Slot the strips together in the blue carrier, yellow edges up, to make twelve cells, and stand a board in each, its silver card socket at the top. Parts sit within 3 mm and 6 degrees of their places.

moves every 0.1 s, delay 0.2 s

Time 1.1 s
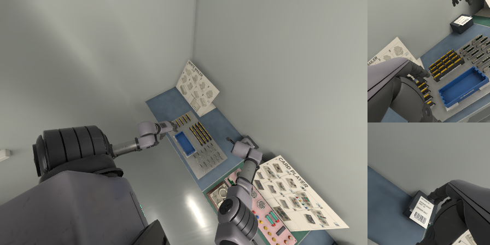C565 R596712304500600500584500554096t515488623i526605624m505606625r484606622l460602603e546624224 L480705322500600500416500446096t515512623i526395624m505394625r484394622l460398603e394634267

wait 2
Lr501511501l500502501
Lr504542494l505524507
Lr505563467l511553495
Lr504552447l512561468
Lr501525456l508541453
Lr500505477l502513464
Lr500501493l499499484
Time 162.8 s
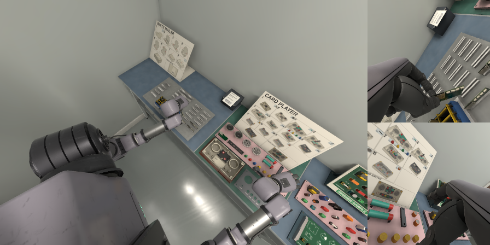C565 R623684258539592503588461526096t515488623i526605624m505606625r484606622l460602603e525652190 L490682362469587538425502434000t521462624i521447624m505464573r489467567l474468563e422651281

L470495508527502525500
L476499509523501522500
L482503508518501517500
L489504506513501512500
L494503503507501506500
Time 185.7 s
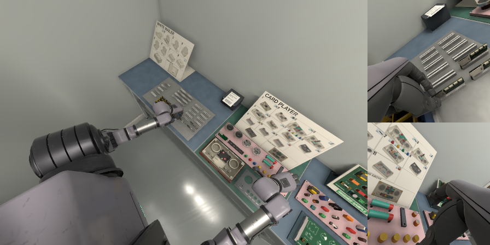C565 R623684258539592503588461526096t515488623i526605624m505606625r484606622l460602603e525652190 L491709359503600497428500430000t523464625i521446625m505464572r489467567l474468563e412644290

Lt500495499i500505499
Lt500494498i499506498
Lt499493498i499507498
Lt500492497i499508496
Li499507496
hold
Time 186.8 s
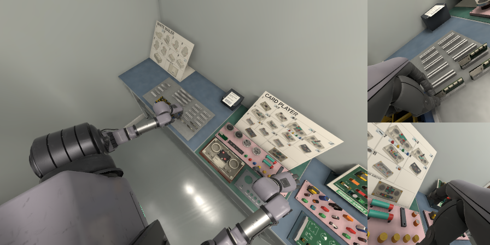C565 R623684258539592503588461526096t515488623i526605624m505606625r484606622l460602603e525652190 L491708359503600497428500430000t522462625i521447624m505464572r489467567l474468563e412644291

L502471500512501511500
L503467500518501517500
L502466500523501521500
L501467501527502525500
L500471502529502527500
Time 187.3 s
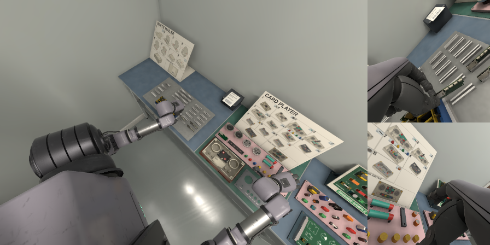C565 R623684258539592503588461526096t515488623i526605624m505606625r484606622l460602603e525652190 L491693360481596521427501432000t522462625i521447624m505464572r489467567l474468563e417648284

L499477504531502529500
L498483504531502529500
L498488504531502529500
L498493504530502528500
L499499505526503524500
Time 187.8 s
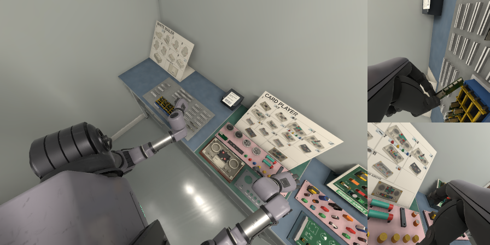C565 R623684258539592503588461526096t515488623i526605624m505606625r484606622l460602603e525652190 L489680363444553564425500434000t522462625i521447624m505464572r489467567l474468563e434655268

L499502505523503521500
L498503504518502516500
L498503503513501512500
L499502502506501506500
hold
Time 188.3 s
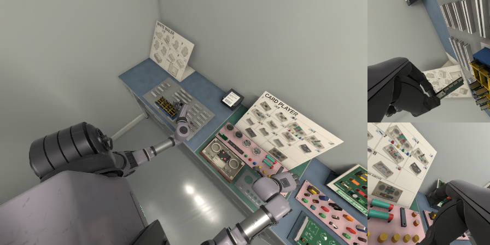C565 R623684258539592503588461526096t515488623i526605624m505606625r484606622l460602603e525652190 L488678366436506577423498436000t522462625i521447624m505464572r489467567l474468563e435655270

hold
L500500499500500500500
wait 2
L500503501501496501500
L501508501501493501500
L502516501501494501500
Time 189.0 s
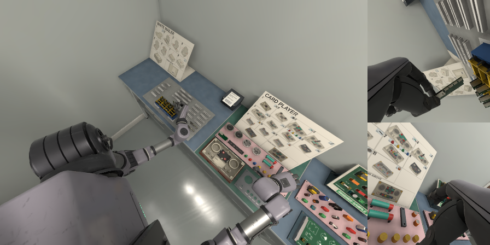C565 R623684258539592503588461526096t515488623i526605624m505606625r484606622l460602603e525652190 L487678366436503577423498436000t522462625i521447624m505464572r489467567l474468563e436655270

L502523501
L499529500
L499531500
L500529500
L500522501
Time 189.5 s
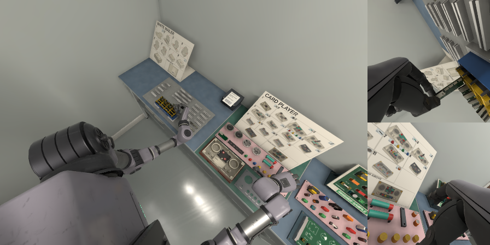C565 R623684258539592503588461526096t515488623i526605624m505606625r484606622l460602603e525652190 L487689366431501572428498431000t522462625i521447624m505464572r489467567l474468563e443655273

L500513501
L499507501
L500504500
L500503500
L500502500
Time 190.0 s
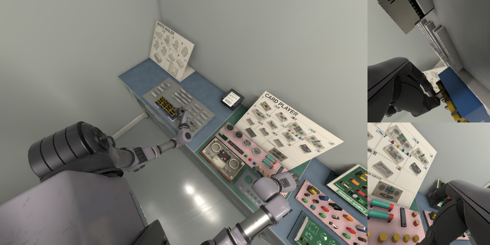C565 R623684258539592503588461526096t515488623i526605624m505606625r484606622l460602603e525652190 L487697366431501572428498431000t522462625i521447624m505464572r489467567l474468563e446655275

L500502500499500500500
L501501501498500501500
L502501501498500502500
hold
L501501500499500501500
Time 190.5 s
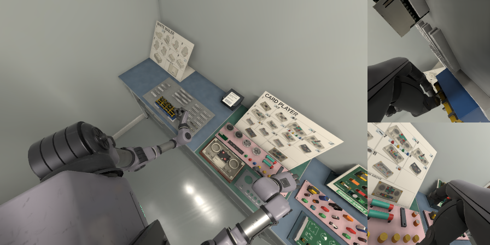C565 R623684258539592503588461526096t515488623i526605624m505606625r484606622l460602603e525652190 L488698367431502572428496431000t522462625i521447624m505464572r489467567l474468563e446655275

L500501499
hold
Lt501502500i501494500
Lt502503500i501492500
Lt503504500
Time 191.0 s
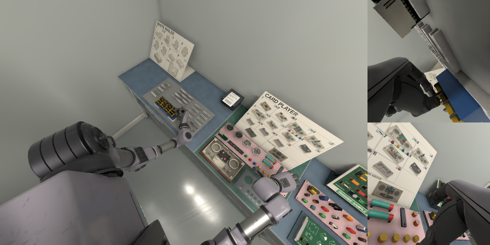C565 R623684258539592503588461526096t515488623i526605624m505606625r484606622l460602603e525652190 L488698367431502572428494431000t522462625i521447624m505464572r489467567l474468563e446655275

Lt502503500i501494500
Lt499500500i500499501
Li500501501
hold
hold
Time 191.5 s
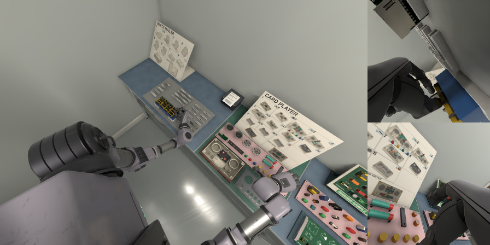C565 R623684258539592503588461526096t515488623i526605624m505606625r484606622l460602603e525652190 L488698367431502572428494431000t524466625i522438624m505464572r489467567l474468563e446655275

Lt500499500
Li500500501
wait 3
L500499501
L500497501
L500494500
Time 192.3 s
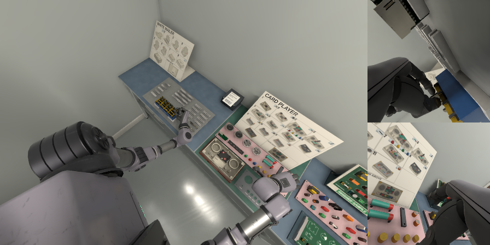C565 R623684258539592503588461526096t515488623i526605624m505606625r484606622l460602603e525652190 L488698367431502572428494431000t523464625i522440626m505464572r489467567l474468563e446655275

L500492500
L500488500
L501483500500500499500
L503483498496500495500
L506485496490500491500
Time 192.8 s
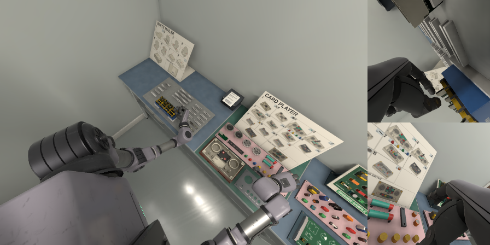C565 R623684258539592503588461526096t515488623i526605624m505606625r484606622l460602603e525652190 L488693367431502572428494431000t523464625i522440626m505464572r489467567l474468563e444655274

L509488494485499486500
L511490492481499481500
L513492491477498477500
L514494490474498474500
L514498491473498473500
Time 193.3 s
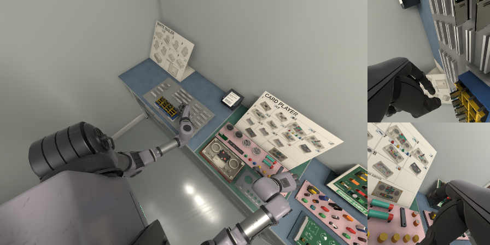C565 R623684258539592503588461526096t515488623i526605624m505606625r484606622l460602603e525652190 L493688363436541565427496432000t523464625i522440626m505464572r489467567l474468563e443655268

L514500491472499472500
L514503490471499471500
L515505490470499471500
L514508490470498471500
L513511491471498471500
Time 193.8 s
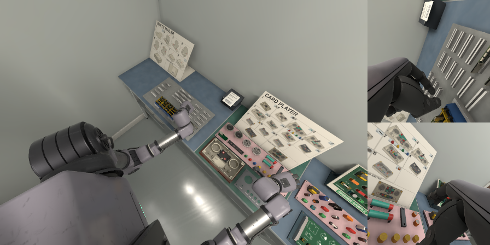C565 R623684258539592503588461526096t515488623i526605624m505606625r484606622l460602603e525652190 L502691357470590530427498432000t523464625i522440626m505464572r489467567l474468563e437655275

L511514492472498473500
L510515493475499476500
L509516494478499479500
L507519495482498482500
L504520497487498487500
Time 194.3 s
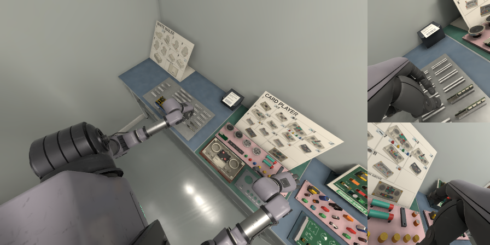C565 R623684258539592503588461526096t515488623i526605624m505606625r484606622l460602603e525652190 L510697351513598486428499431000t523464625i522440626m505464572r489467567l474468563e422648290

L502520499492499492500
L501520500
L501519500
L501514500
L500509501
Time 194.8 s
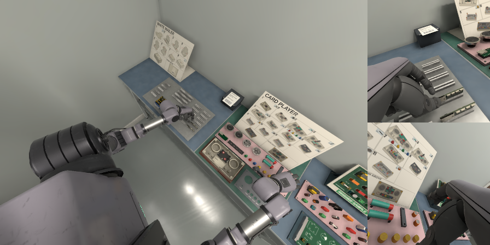C565 R623684258539592503588461526096t515488623i526605624m505606625r484606622l460602603e525652190 L512707350526593473429500430000t523464625i522440626m505464572r489467567l474468563e422648292

L500504502
hold
hold
hold
Lt500498500i499508498
hold
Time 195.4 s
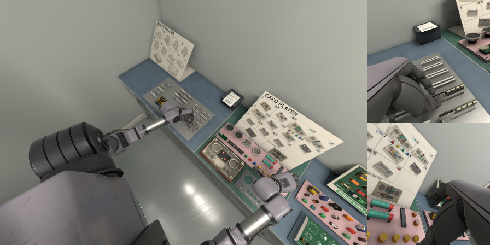C565 R623684258539592503588461526096t515488623i526605624m505606625r484606622l460602603e525652190 L512709350526593473429500430000t523464625i522440626m505464572r489467567l474468563e424648291

hold
Lt500498500
Lt499496500i500504499
Lt499495500i499506499
Lt499493499i499507499
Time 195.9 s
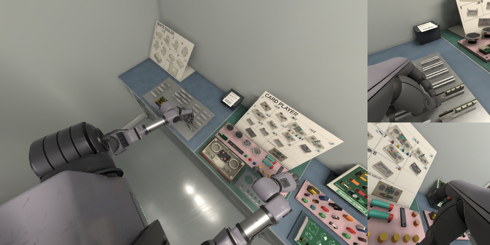C565 R623684258539592503588461526096t515488623i526605624m505606625r484606622l460602603e525652190 L512709350526593473429500430000t523463625i521446624m505464572r489467567l474468563e424648291

Li499508498
Lt500491497i499508497
Lt501492496i500504498
hold
hold
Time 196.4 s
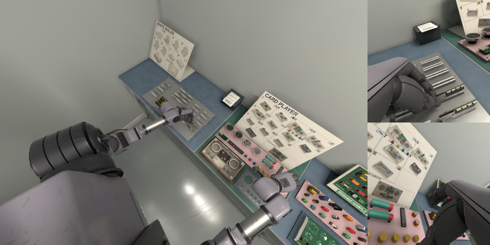C565 R623684258539592503588461526096t515488623i526605624m505606625r484606622l460602603e525652190 L512709350526593473429500430000t522463625i521448625m505464572r489467567l474468563e424648291

L500494500
L499486500501500500500
L495480501506500505500
L490477502512501511500
L487474503518502517500
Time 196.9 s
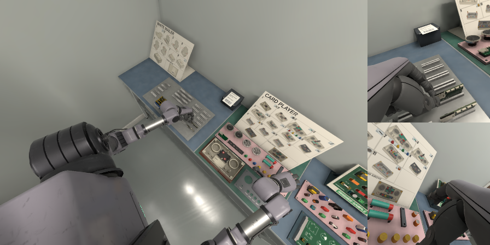C565 R623684258539592503588461526096t515488623i526605624m505606625r484606622l460602603e525652190 L511705350523594477429500430000t522461624i521446625m505464572r489467567l474468563e421648291

L483473504523502522500
L480473505527502525500
L478474506530502527500
L477476507531502528500
L477478508531502529500
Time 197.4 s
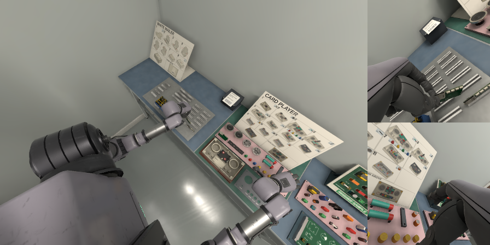C565 R623684258539592503588461526096t515488623i526605624m505606625r484606622l460602603e525652190 L500691354486597517426501432000t522461624i521446625m505464572r489467567l474468563e425652280

L477481509531502529500
L479484509530502528500
L483488509526502525500
L486491509523502522500
L490495507518502517500
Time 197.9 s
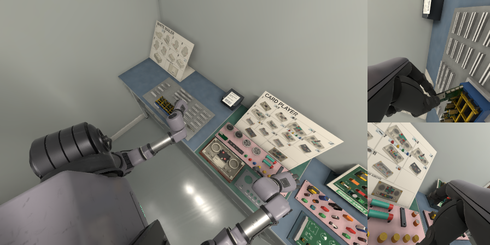C565 R623684258539592503588461526096t515488623i526605624m505606625r484606622l460602603e525652190 L488680361448560561424499435000t522461624i521446625m505464572r489467567l474468563e431654267

L492497505513501512500
L496499503507500506500
hold
hold
hold
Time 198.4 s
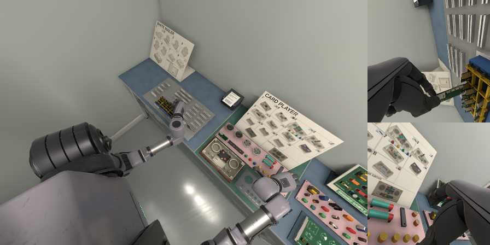C565 R623684258539592503588461526096t515488623i526605624m505606625r484606622l460602603e525652190 L484677363440537571423498436000t522461624i521446625m505464572r489467567l474468563e430654267

L498502499495505496500
L496506499492509492500
L495515499494507492500
L498523499498503496500
L500530499
